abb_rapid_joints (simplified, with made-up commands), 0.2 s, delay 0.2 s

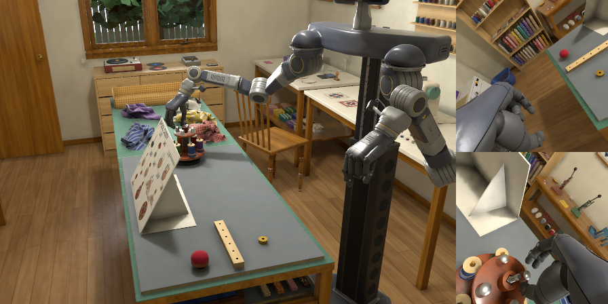R joints 83 60 -47 54 67 -74 -48, 424 -649 184, 0 0 -100, 100 1 0, 30, tips 15 24 124, 24 70 126, 7 70 125, -10 42 60, -22 40 55. L joints 70 52 -42 108 60 -102 -8, 442 357 316, 0 0 -100, -97 26 0, 19, tips 15 -23 124, 15 -70 125, 7 -43 74, -10 -40 66, -21 -39 60. Torso joints 727. Base. Camera 1309 999 841, -53 -75 -39, -81 58 -2
T_ROB_R: MoveAbsJ [83.3,59.7,-47.5,54.0,67.2,-74.2,-47.8], v10, fine, tool0;
T_ROB_R: g_MoveTo 30.4;
T_ROB_R: Set_thumb [15.3,24.2,124.5];
T_ROB_R: Set_index [24.1,69.6,125.7];
T_ROB_R: Set_middle [6.6,69.6,125.3];
T_ROB_R: Set_ring [-10.3,41.7,60.2];
T_ROB_R: Set_little [-21.7,40.4,55.3];
T_ROB_L: MoveAbsJ [70.0,51.9,-42.0,108.2,59.5,-101.8,-8.2], v10, fine, tool0;
T_ROB_L: g_MoveTo 18.8;
T_ROB_L: Set_thumb [14.9,-22.9,124.1];
T_ROB_L: Set_index [15.2,-70.4,125.2];
T_ROB_L: Set_middle [6.6,-42.9,74.3];
T_ROB_L: Set_ring [-9.9,-40.1,65.9];
T_ROB_L: Set_little [-21.0,-39.3,59.5];
Set_torso [727.1];
Set_base [0.0,0.0,0.0];

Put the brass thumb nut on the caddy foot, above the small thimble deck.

T_ROB_R: MoveAbsJ [83.3,59.9,-47.3,54.5,67.2,-74.7,-47.3], v10, fine, tool0;
T_ROB_R: g_MoveTo 32.2;
T_ROB_R: Set_thumb [15.4,23.3,124.4];
T_ROB_R: Set_index [24.1,70.6,125.7];
T_ROB_R: Set_middle [6.6,70.4,125.3];
T_ROB_R: Set_ring [-9.7,41.1,64.7];
T_ROB_R: Set_little [-20.9,39.0,59.0];
T_ROB_L: g_MoveTo 19.0;
T_ROB_L: Set_thumb [15.1,-22.9,123.8];
T_ROB_L: Set_index [15.1,-70.8,125.1];
T_ROB_L: Set_middle [6.5,-43.1,74.6];
T_ROB_L: Set_ring [-10.0,-40.0,65.9];
T_ROB_L: Set_little [-21.3,-39.3,59.3];
